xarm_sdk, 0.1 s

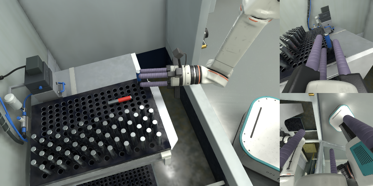R 431 64 291, 0 0 -100, 0 -100 0, 116. L 681 509 63, 87 50 0, 50 -87 -3, 36. Camera 413 882 660, 34 -44 -83, -86 -50 -9
right.set_servo_cartesian([430.6, 63.8, 290.7, 179.9, 0.2, 0.0])
right.set_gripper_position(850)
left.set_servo_cartesian([680.9, 508.5, 63.2, -97.5, -88.3, -52.4])
left.set_gripper_position(264)

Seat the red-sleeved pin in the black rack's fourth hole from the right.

right.set_servo_cartesian([430.4, 63.4, 290.8, 180.0, 0.1, 0.0])
left.set_servo_cartesian([671.7, 505.9, 72.5, -106.2, -76.2, -43.5])
